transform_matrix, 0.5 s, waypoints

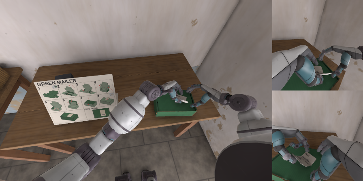R 450 -416 112, 15 51 -84, 99 -13 9, 82, tips 20 6 153, 29 108 155, 5 107 154. L 457 -338 132, -35 -65 -68, -87 49 -2, 27, tips 21 -24 153, 22 -89 155, 9 -54 93. Base. Camera 119 -10 743, 57 -8 -82, -14 -99 0
right matrix: 0.062 0.987 0.148 0.450 0.848 -0.130 0.514 -0.416 0.527 0.094 -0.845 0.112; gripper: 0.082; thumb: 0.020 0.006 0.153; index: 0.029 0.108 0.155; middle: 0.005 0.107 0.154
left matrix: -0.347 -0.872 -0.346 0.457 -0.587 0.489 -0.645 -0.338 0.732 -0.021 -0.681 0.132; gripper: 0.027; thumb: 0.021 -0.024 0.153; index: 0.022 -0.089 0.155; middle: 0.009 -0.054 0.093
base: 0.000 0.000 0.000

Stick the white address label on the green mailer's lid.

right matrix: 0.064 0.987 0.146 0.450 0.847 -0.131 0.515 -0.412 0.528 0.091 -0.845 0.101; gripper: 0.080; thumb: 0.022 0.008 0.153; middle: 0.005 0.108 0.154
left matrix: -0.434 -0.861 -0.266 0.449 -0.533 0.483 -0.695 -0.334 0.727 -0.159 -0.668 0.134; gripper: 0.016; thumb: 0.021 -0.032 0.153; index: 0.023 -0.080 0.155
base: 0.000 0.000 0.001
